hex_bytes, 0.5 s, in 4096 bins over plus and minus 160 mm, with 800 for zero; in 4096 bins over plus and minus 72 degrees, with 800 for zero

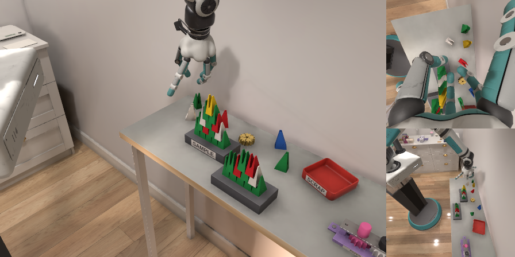R -1 456 924, -7 96 27, 94 16 -30, 30, tips 0 -23 146, 112 -37 129, 14 18 147, -14 19 147, -112 -36 130. Base. Camera 652, -1 58 82, 100 2 0

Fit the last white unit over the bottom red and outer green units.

8E978DCCC82B7D465FCFD800800800800800800800800800800800800800800800800800800
